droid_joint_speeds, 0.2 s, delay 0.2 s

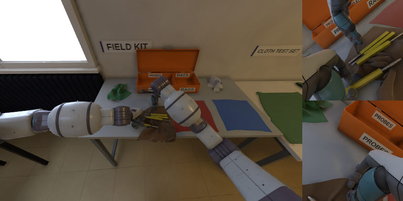R joints 61 17 -41 96 23 -96 41, 733 -27 842, -24 0 -97, 97 0 -24, 6, tips 21 45 153, 30 71 154, 6 71 155. L joints 88 49 -95 123 27 -66 75, 602 89 824, -1 0 -100, -98 22 1, 1, tips 25 -41 134, 27 -70 136, 8 -56 78. Torso joints 482. Base. Head 0 45. Camera 196 0 1447, 71 0 -71, 0 -100 0

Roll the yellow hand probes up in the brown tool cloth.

[0.00, 0.00, 0.00, 0.00, 0.00, 0.00, 0.00, 0.94, 0.000, 0.000, 0.000, 0.000, 0.000, 0.000, 0.000, 0.000, 0.000, 0.00, 0.05, 0.01, 0.00, 0.01, 0.03, -0.03, 1.00, 0.000, 0.000, 0.000, 0.000, 0.000, 0.000, 0.000, 0.000, 0.000, 0.000, 0.000, 0.000, 0.00, 0.00, 0.00]
